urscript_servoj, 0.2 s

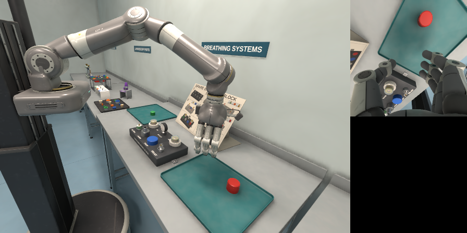R joints -3 63 -50 78 27 74 53, 643 -296 137, -3 -3 -100, -61 -79 4, 64, tips 0 -45 176, 30 42 178, 0 42 178, -30 42 178. Torso joints 849. Base. Camera 355 -786 487, 26 88 -39, 96 -27 4
servoj([-0.0537, 1.0936, -0.8797, 1.3550, 0.4761, 1.2853, 0.9327])
rq_move(147)
set_thumb([0.000, -0.045, 0.176])
set_index([0.030, 0.042, 0.178])
set_middle([0.000, 0.042, 0.178])
set_ring([-0.030, 0.042, 0.178])
set_torso([0.849])
set_base([0.000, 0.000, 0.0000])

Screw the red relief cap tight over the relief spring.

servoj([0.0831, 1.1192, -0.7664, 1.2123, 0.3952, 1.2698, 0.6010])
set_index([0.030, 0.043, 0.178])
set_base([0.000, 0.000, -0.0001])
